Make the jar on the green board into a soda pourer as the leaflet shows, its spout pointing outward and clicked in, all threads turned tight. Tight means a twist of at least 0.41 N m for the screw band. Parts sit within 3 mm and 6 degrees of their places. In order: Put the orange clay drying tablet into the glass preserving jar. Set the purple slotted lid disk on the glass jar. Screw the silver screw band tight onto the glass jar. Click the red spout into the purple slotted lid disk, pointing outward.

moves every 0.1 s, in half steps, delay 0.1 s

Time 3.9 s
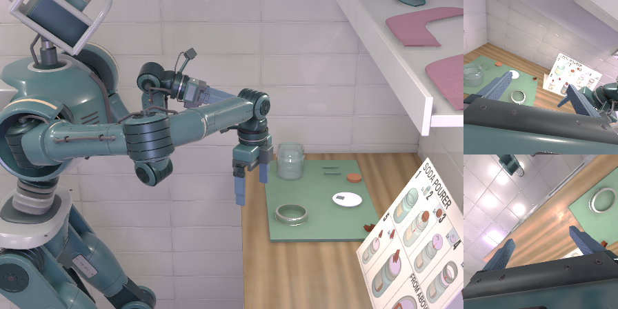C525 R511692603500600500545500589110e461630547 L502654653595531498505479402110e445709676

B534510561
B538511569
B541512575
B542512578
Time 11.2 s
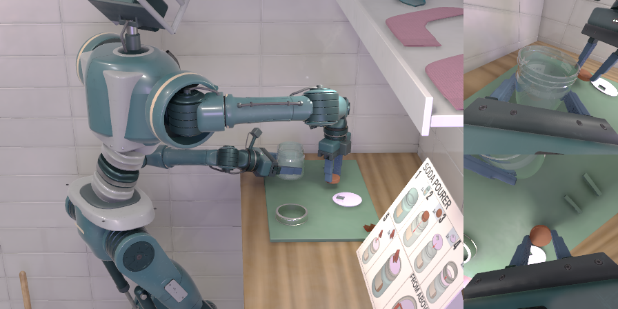C525 R570729697500600500559500580041e550647630 L545731721591526531532500405084e426723733

R437414547499526503500e493452527
R426428556499530503500
R421442562500534500500
R417464564500536500500
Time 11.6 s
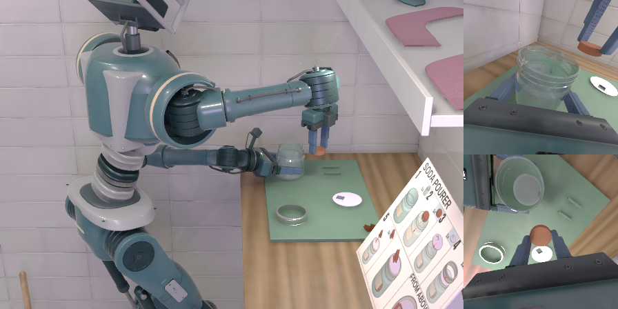C525 R558711707500600500572500569041e548637634 L545731721591526531532500405084e426723733

R424486560500532500500
R444508543501524502500
R468520524501514502500
R487518510500506500500
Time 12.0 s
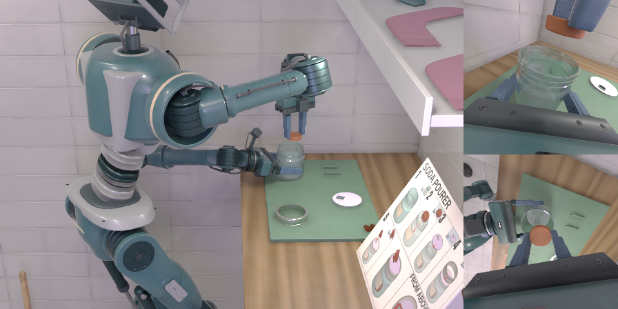C525 R543706719500600500586500551041e546634645 L545731721591526531532500405084e426723733

R496508505500502500500
hold
hold
hold
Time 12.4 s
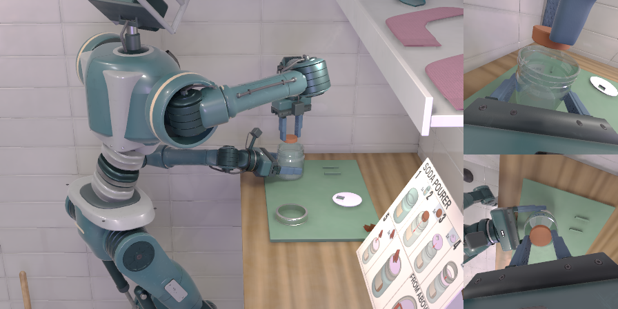C525 R541709720500600500587500549041e545635647 L545731721591526531532500405084e426723733

hold
hold
R502522496
R503546493
R504564495
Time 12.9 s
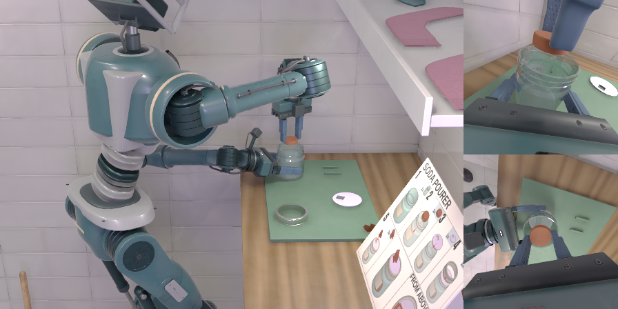C525 R542712719500600500587500549041e545636647 L545731721591526531532500405084e426723733

R502566499
R500568500
R500568500
R500564500e497528511
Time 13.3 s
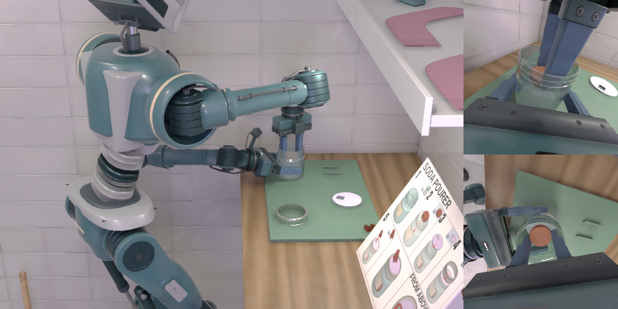C525 R542725719500600501587500549041e546643648 L545731721591526531532500405084e426723733

R503554501
R503530501
R503514501500500500519
hold
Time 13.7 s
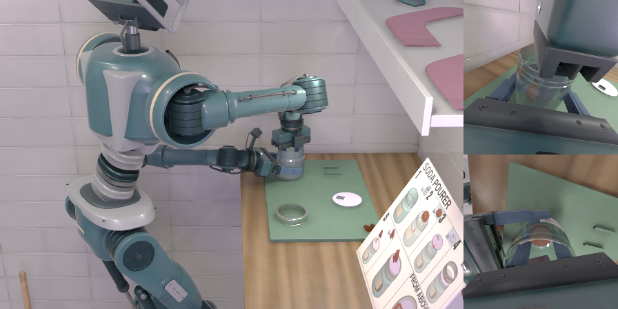C525 R542734719500600500587500549041e545648650 L545731721591526531532500405084e426723733

R502506499
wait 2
R502504499
R502500499498500501490
R502500499498500501490
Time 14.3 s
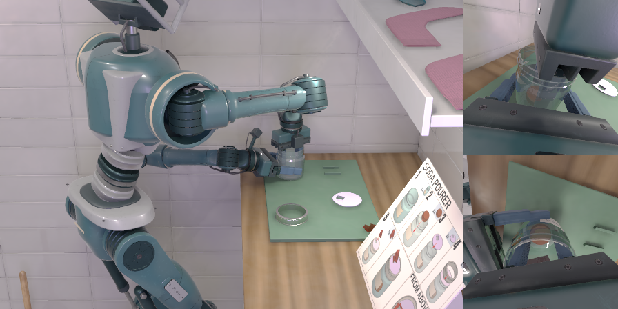C525 R542734719501600500587499549044e545648650 L545731721591526531532500405084e426723733

hold
R498498501501500502503
hold
hold
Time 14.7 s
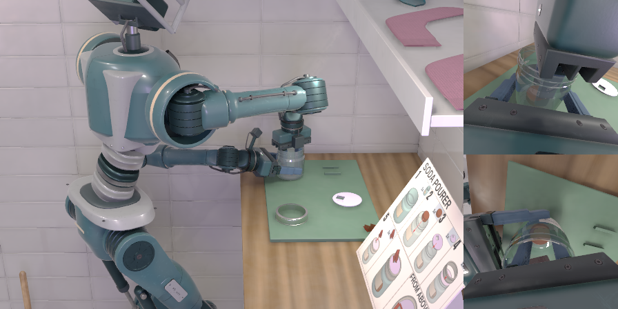C525 R542734719500600500587500549037e545649650 L545731721591526531532500405084e426723733

hold
R500474500
R500444500
R500416500
R501410497
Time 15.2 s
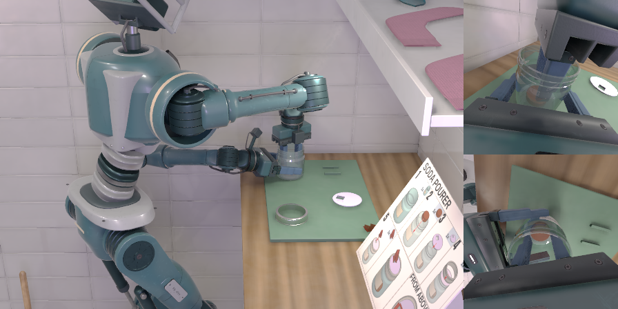C525 R542729719500600500587500549037e546646649 L545731721591526531532500405084e426723733

R510418489500504500500
R524438474500512500540
R550468447500524500540
R573494423498532501540
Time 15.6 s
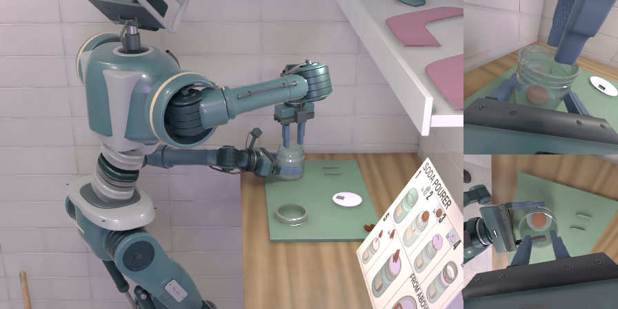C525 R544712717500600501589499545041e547637644 L545731721591526531532500405084e426723733

R585516409498538501540e512504420
R587528408500540500538e508508420
R587538408500540500500e505514427
R583548413500536500500
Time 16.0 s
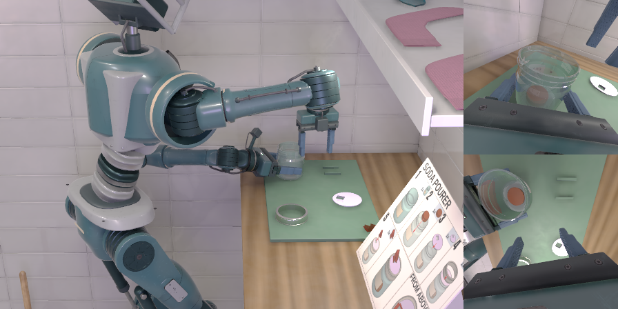C525 R560714699500600500598500521077e549637628 L545731721591526531532500405084e426723733

R577560418500534500500
R569564428500530500500
R545558451500520500500
R524548474499510498500
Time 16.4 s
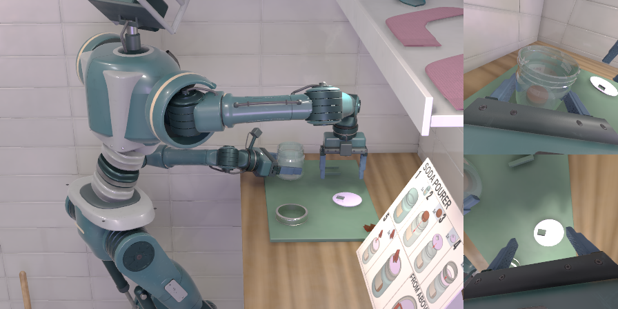C525 R576725682500600500600500496097e550643617 L545731721591526531532500405084e426723733

R508528490499504498500
hold
hold
hold
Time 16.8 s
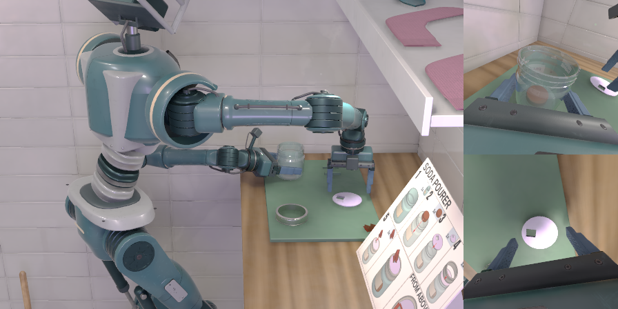C525 R579732678500600500600500492097e550647616 L545731721591526531532500405084e426723733

hold
R496512498500500500493
R494526494
R496532493
R498528497
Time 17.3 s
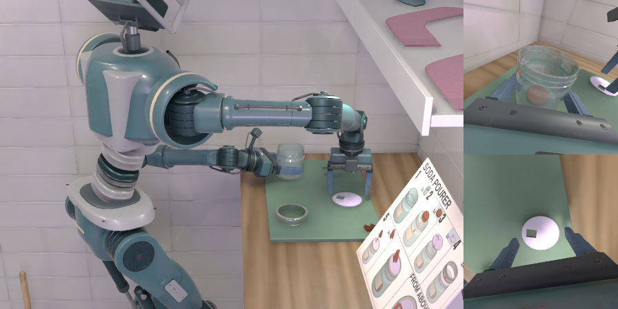C525 R579734678500600500600500492090e550648616 L545731721591526531532500405084e426723733

R499518498
R500508500500500500485
hold
hold
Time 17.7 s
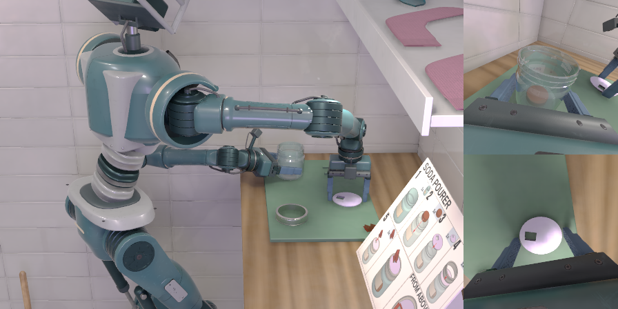C525 R578738677500600500600500492082e550650617 L545731721591526531532500405084e426723733

hold
R498496501500498500500
R494478506500486500494
R488460514500468500500
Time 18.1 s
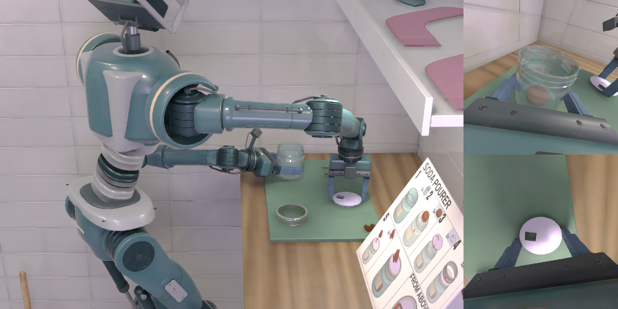C525 R578738678500600500600500493080e550650617 L545731721591526531532500405084e426723733

R475446529500440500500e501472509
R464442541500416500500e500468516
R458442546500404500500
R456446548500400500500
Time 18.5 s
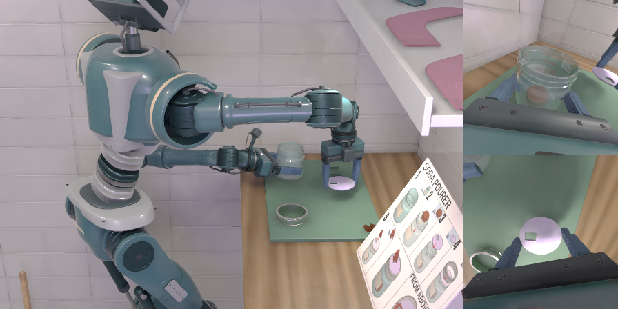C525 R573727684500600500592500539080e550644618 L545731721591526531532500405084e426723733

R458450546500398500500
R456452548500398500500
R457456549500398500500e498478536
R457458549500398500500
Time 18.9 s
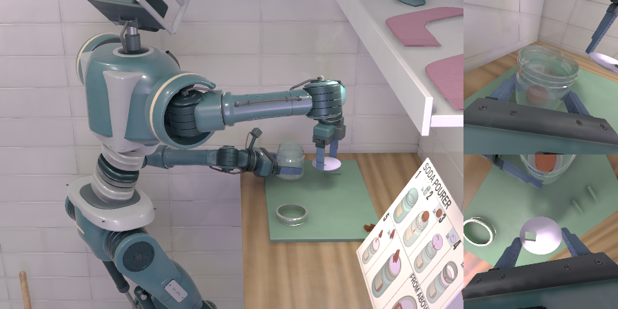C525 R564716694500600500543500590080e550641622 L545731721591526531532500405084e426723733

R458460546499398498500
R458462546500398500500
R459468548500398500500
R459472548500400500500
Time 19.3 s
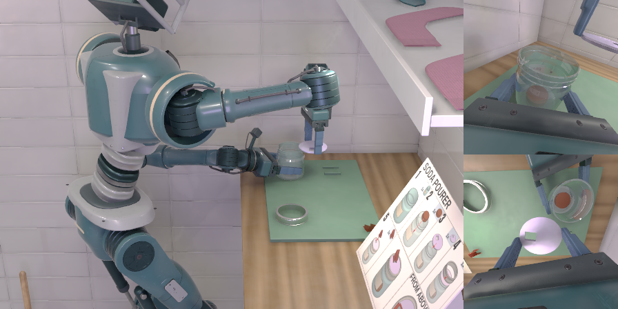C525 R555708704500600500471500596080e549637630 L545731721591526531532500405084e426723733

R457476549502398499500e493490542
R458482546502398499500e491488543
R460496545500404500500e491500543
R466510540500414500500
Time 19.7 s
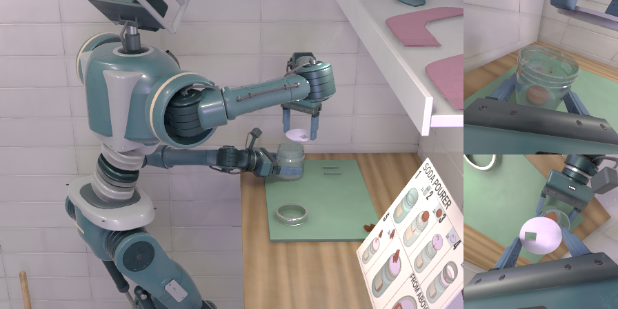C525 R546703714500600500415500552080e547635639 L545731721591526531532500405084e426723733

R475526529500438500500
R486532515502466499500
R492526507502484499500
hold
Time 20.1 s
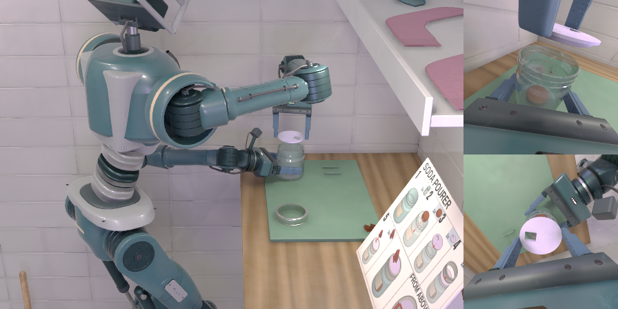C525 R542709719500600500401500516080e546639645 L545731721591526531532500405084e426723733

hold
hold
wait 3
R503510498485502502500
R501520495473502505500
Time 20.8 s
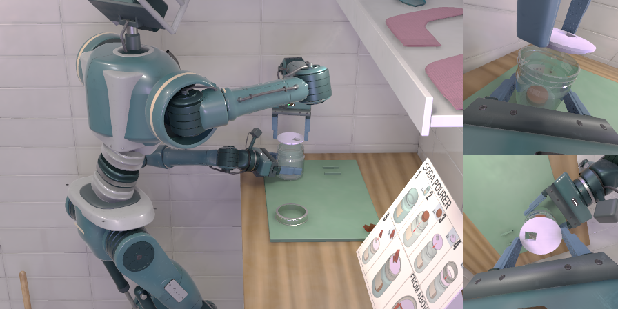C525 R541709719500600500401500515080e546640645 L545731721591526531532500405084e426723733

R498526497476502503500
R499524498488502500500
R501516502
R502508503
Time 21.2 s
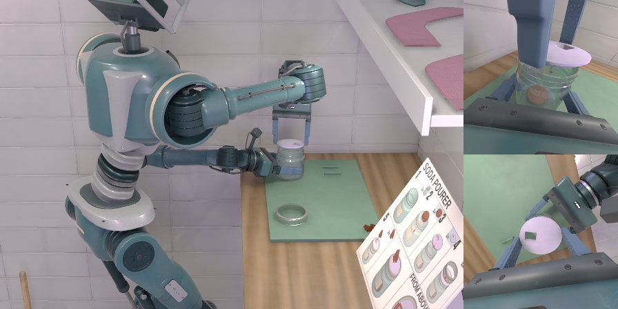C525 R542714718498599486401501516080e544642653 L545731721591526531532500405084e426723733

R501504506
R501502506
R501502506506500499500
R502504503513500499500
